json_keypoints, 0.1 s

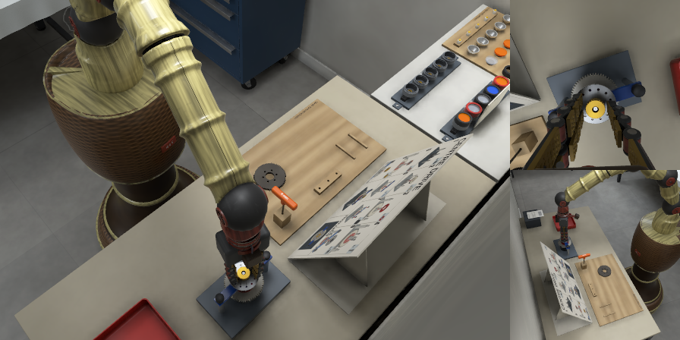R 678 -230 128, 0 0 -100, -41 -91 0, 36. Base. Camera 908 -507 1039, -34 45 -83, 79 61 1
{"arm": {"points": [677.3, -229.4, 247.8, 689.0, -204.5, 127.7, 666.1, -255.4, 127.9]}, "base": [0.0, 0.0, 0.000]}

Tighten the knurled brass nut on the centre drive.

{"arm": {"points": [677.6, -230.3, 247.7, 677.3, -220.5, 127.7, 678.6, -240.5, 127.7]}}
